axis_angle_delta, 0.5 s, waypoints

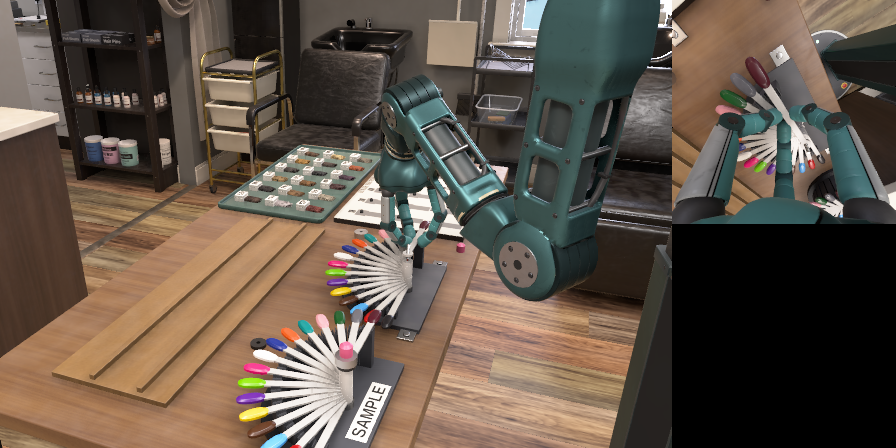R 246 -245 976, -13 -3 -99, -33 94 2, 8, tips 0 -11 150, 14 8 152, -9 5 149. Base. Camera 208 641 1401, 16 -90 -42, -98 -18 0

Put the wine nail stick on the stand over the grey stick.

position: 0.1 0.3 0.0; gripper: 2.6; thumb: 0.0 -1.1 0.2; index: 0.5 0.3 0.1; middle: -1.0 0.6 0.3
base: 0.0 0.0 0.0
